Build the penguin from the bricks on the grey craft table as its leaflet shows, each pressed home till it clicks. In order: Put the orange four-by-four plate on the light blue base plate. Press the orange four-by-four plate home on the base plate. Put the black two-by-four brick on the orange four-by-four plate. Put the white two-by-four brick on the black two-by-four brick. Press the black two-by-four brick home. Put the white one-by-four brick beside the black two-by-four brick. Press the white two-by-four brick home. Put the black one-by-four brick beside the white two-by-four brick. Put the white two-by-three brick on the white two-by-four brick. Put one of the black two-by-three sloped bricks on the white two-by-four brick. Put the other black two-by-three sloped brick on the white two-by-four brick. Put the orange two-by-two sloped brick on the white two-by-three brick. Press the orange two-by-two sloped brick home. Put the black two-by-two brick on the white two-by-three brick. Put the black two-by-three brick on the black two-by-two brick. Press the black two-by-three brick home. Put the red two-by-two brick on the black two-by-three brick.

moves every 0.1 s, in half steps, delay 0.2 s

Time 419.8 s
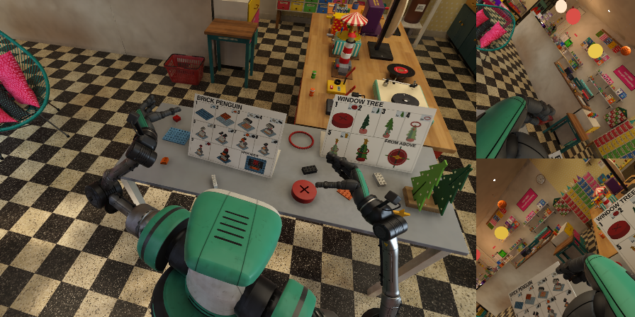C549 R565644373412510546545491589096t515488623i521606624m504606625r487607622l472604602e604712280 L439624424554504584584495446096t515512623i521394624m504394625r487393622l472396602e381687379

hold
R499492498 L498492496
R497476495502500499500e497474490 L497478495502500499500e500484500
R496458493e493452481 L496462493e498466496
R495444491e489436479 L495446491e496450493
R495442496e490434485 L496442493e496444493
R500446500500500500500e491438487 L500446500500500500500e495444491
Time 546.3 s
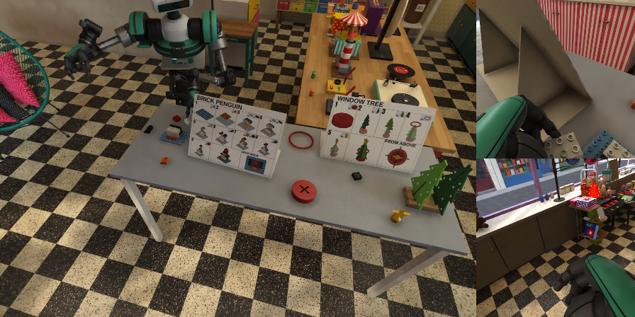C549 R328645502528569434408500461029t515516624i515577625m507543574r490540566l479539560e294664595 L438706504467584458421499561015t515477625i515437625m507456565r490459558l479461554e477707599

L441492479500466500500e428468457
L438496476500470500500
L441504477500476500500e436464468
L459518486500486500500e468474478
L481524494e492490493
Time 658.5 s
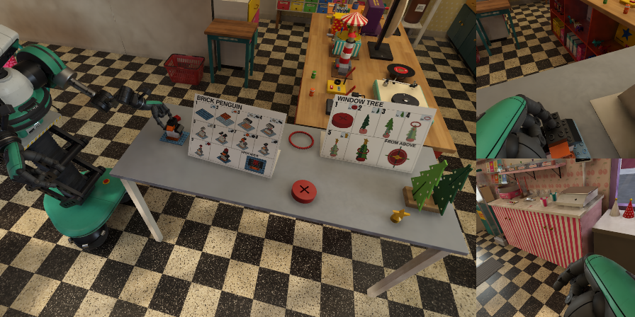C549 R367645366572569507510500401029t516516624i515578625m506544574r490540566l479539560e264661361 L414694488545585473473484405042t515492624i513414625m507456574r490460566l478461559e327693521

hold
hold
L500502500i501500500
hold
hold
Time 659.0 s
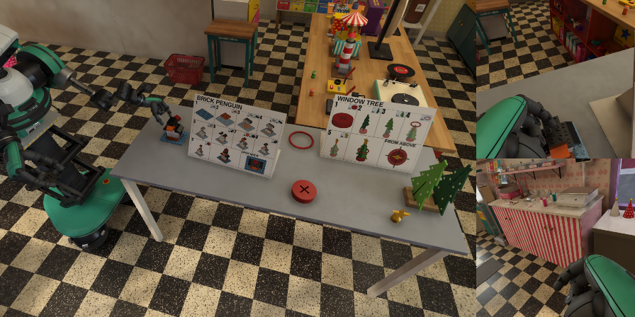C549 R366644366572569507510500401029t516516624i515578625m506544574r490540566l479539560e264661361 L414692488545585472472483405042t515492624i515414625m507456574r490460566l478461559e327692521

L497500499
hold
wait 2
L501510502e500502509
L501522502
L501526502500498500500
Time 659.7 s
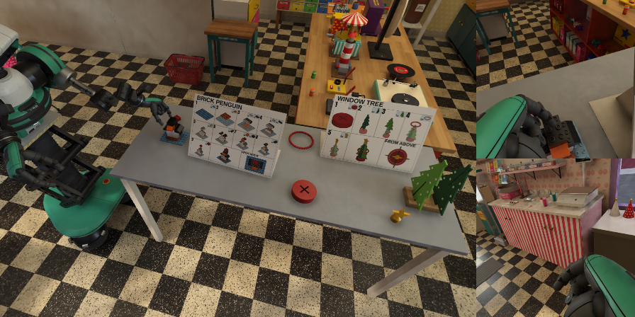C549 R366644366572569507510500401029t516516624i515578625m506544574r490540566l479539560e264660361 L414692488545585472472483405041t515492624i515415625m507456574r490460566l478461559e327693522

L500524500
L499522498
L497524499
L499532498i499501500
L502538499
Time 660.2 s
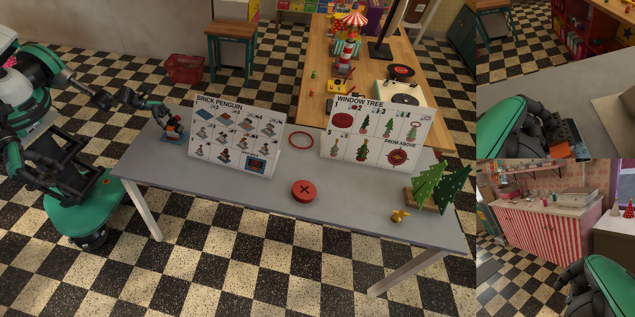C549 R366644366572569507510500401029t516516624i515578625m506544574r490540566l479539560e264660361 L414697489546584473473484405042t515492624i516414625m507456574r490460566l478461559e326695523

L504540498
L504536495i497500501
L504520495i495500501
L504500495i494500501
L505482497
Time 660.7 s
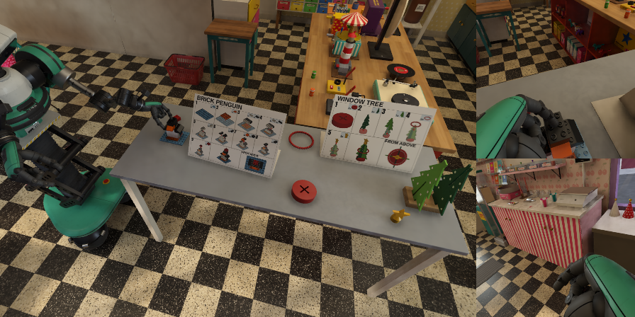C549 R365644366572569507510500401029t516516624i515578625m506544574r490540566l479539560e264661361 L413697489548584475473487405041t515492624i519415625m507456574r490460566l478461559e325695523

L502468499i495501500
L498468501i498501500
Li501500500
Li502500500
hold
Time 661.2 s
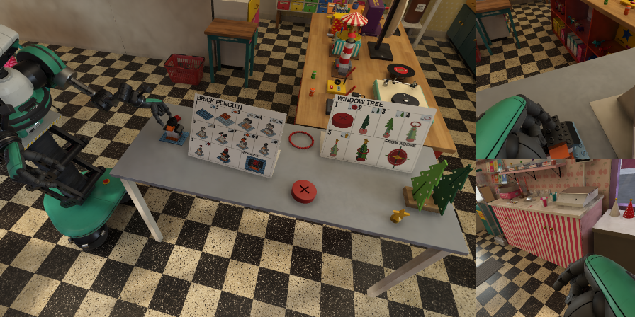C549 R366644366572569507510500400029t516516624i515578625m506544574r490540566l479539560e264660361 L414692488545585473473484405041t515492624i512415626m507456574r490460566l478461559e327692521

hold
hold
L499512498500502500500
L499522498
L500526500
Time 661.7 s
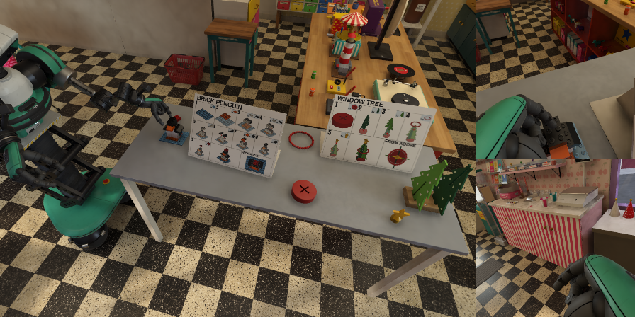C549 R366644366572569507510500401029t516516624i515578625m506544574r490540566l479539560e264660361 L414692488545585472473483405041t515492624i514415626m507456574r490460566l478461559e327693521

L500522500
L500522500
L500530500i500499499
L502536499
L504542498
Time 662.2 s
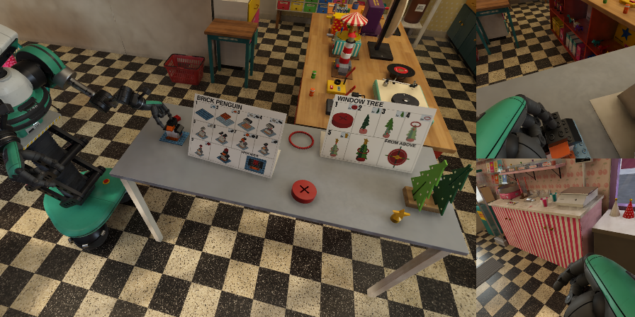C549 R366644366572569507510500401029t516516624i515578625m506544574r490540566l479539560e264660361 L413696488546584473472484405041t515492624i516416626m507456574r490460566l478461559e325695522

L505540497i497498500
Li497497501
hold
Li496496501
L507538496i496495501
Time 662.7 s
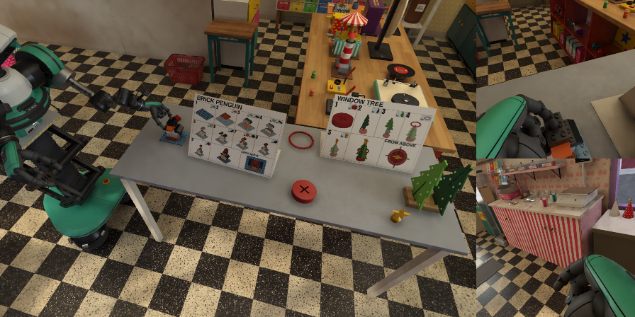C549 R365644366572569507510500401029t516516624i515578625m506544574r490540566l479539560e264660361 L413697489548584474473487405040t515492624i518417625m507456574r490460566l478461559e325696523

L507544496i495495501
L507548496i495494501
hold
Li494495500
Li494495500
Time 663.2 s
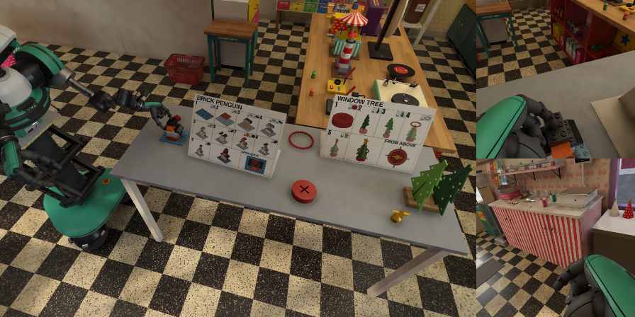C549 R365644366573568507510500400029t516516624i515578625m506544574r490540566l479539560e264660361 L413697489549583475473488405041t515492624i518416626m507456574r490460566l478461559e325696523

Li493495500
L508546498i493495499
L508532498i492494499e502500504
L508514498e507492501
L508482498i491495499e513480495
L504452500
L500452500i497498499
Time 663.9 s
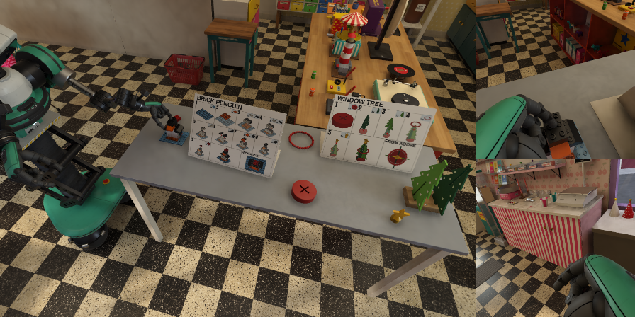C549 R366644366572569507510500400029t516516624i515578625m506544574r490540566l479539560e264661361 L414696488547584474472487405042t515492624i514414626m507456574r490460566l478461559e327694522

L496474500i502504500
Li503505500
hold
hold
hold
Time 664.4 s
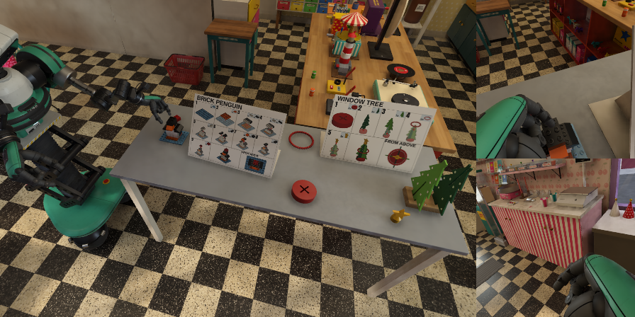C549 R366644366572569507510500401029t516516624i515578625m506544574r490540566l479539560e264661361 L414689488545585472472483405042t515492624i514414625m507456574r490460566l478461559e328691521

L497492515502504499500t500505500i500495500
L493484535503508496500
L489480557503510492500
L487480574502514490500
L485482587502516490500
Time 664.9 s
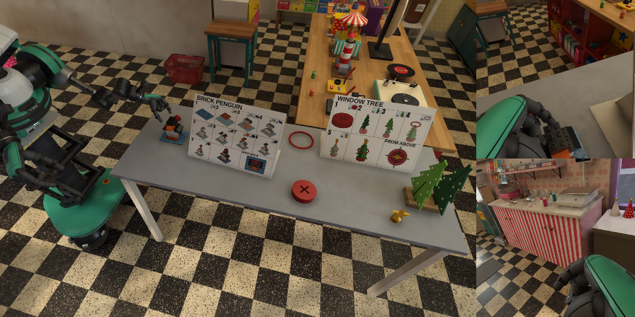C549 R366644366572569507510500401029t516516624i515578625m506544574r490540566l479539560e264660361 L413687493545584471469485406048t515496624i514410626m507456574r490460566l478461559e328694527

L484488594503518489500e476534585
L482504595503518489500
L481520593503518489500
L484544585501518488500
L487562574501520488500
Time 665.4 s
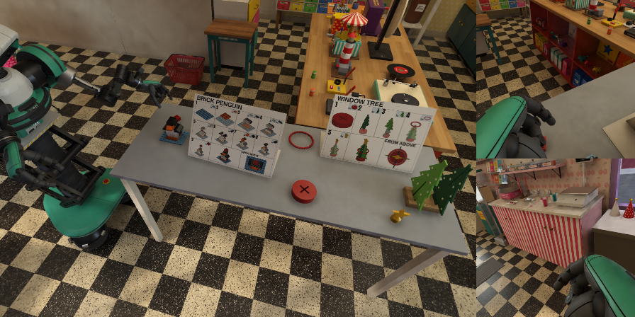C549 R366644366572569507510500401029t516516624i515578625m506544574r490540566l479539560e264660361 L408686518549580465452492413049t515496624i514410625m507456574r490460566l478461559e320703548

L489576562501520488500
L489582553501518488500
L491580543501514488500e419528552
L493570535501514488500
L495554525500510491500
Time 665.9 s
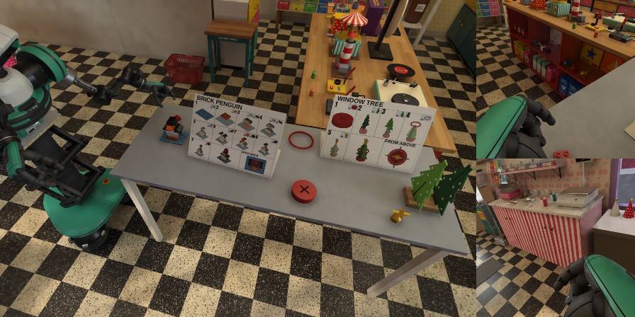C549 R366644366572569507510500401029t516516624i515578625m506544574r490540566l479539560e264661361 L406702532550576458438497422049t515496624i515410625m507456574r490460566l478461559e299714564

L496538518500506496500
L497520508499504498500
hold
hold
L500500500
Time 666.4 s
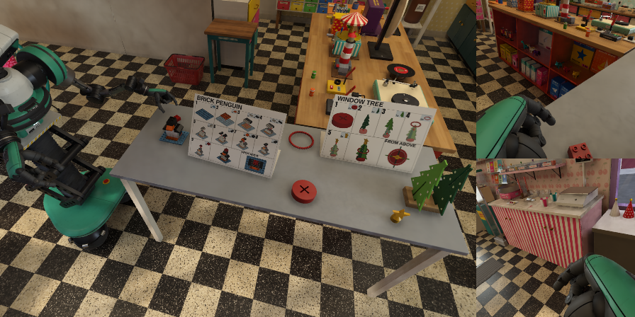C549 R366644366572569507510500401029t516516624i515578625m506544574r490540566l479539560e264661361 L405713537551573454432501427049t515496624i515410625m507456574r490460566l478461559e291716568

L502502499t500497500i500502500
L508510494t500495500i500504500
L515520485
L523532479t500496500i500504500
L526538477t500496500i500504500
L525534478t500496500i500504500
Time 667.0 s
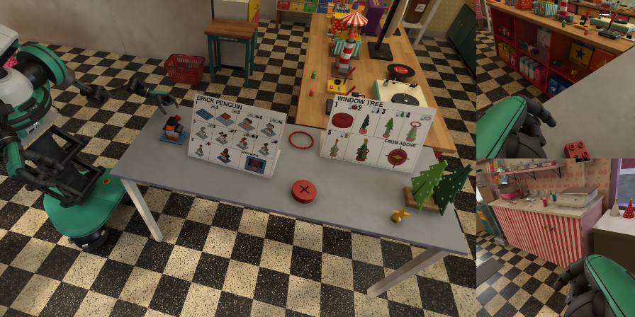C549 R366644366572569507510500401029t516516624i515578625m506544574r490540566l479539560e264661361 L408717534551573454432501427042t515492624i515414625m507456574r490460566l478461559e292716566

L519528481502498499500t500496500i500505500
L515520485t500497500i500505500
L509514491t500497500i500505500
L505506497t500497500i500505500
Lt500496500i500505500
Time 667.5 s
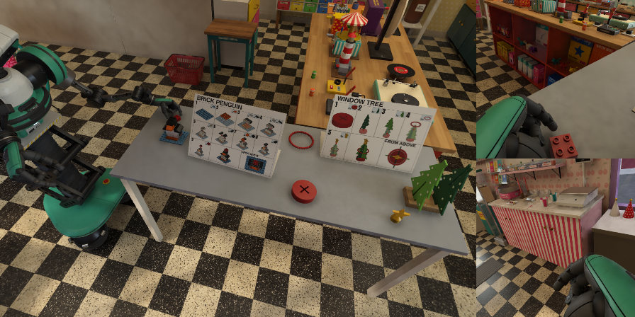C549 R366644366572569507510500400029t516516624i515578625m506544574r490540566l479539560e264661361 L413724530551573455433501426033t515486624i515421626m507456574r490460566l478461559e295717561

Lt500496500i500506500
Lt500496500i500506500
Lt500496500i500506500
Lt500496500i500506500
Lt500496500i500506500
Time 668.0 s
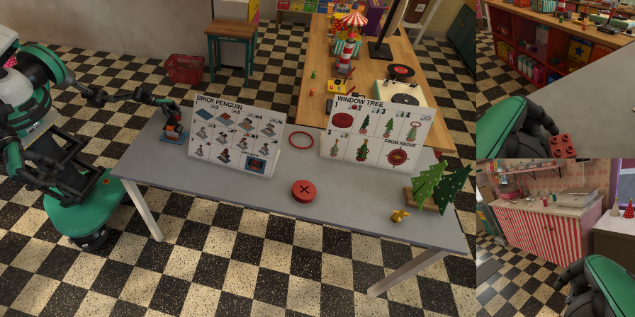C549 R366644366572569507510500401029t516516624i515578625m506544574r490540566l479539560e264661361 L413724530551573455433501426022t515480624i515430626m507456574r490460566l478461559e295717561

Lt500495500i500506500
Lt500495500i501506500
Lt501488497i502512496m500500499r500500499l501500499
Lt502476493i504524491m500500497r500500497l501500497
Lt503466487i506532484
